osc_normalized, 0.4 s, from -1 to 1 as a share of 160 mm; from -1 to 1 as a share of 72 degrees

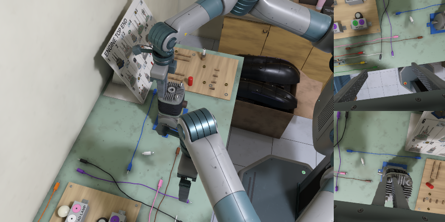R 684 57 1040, 2 0 -100, 1 -100 0, 15. L 505 376 1101, 0 0 -100, 1 -100 0, 128. Base. Camera 466 737 1924, 16 -55 -82, -96 -29 0

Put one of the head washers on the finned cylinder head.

[0.003, -0.003, -0.001, 0.000, 0.000, 0.000, 0.53, 0.000, 0.000, 0.000, 0.000, 0.000, 0.000, -0.99, 0.000, 0.000, 0.000]
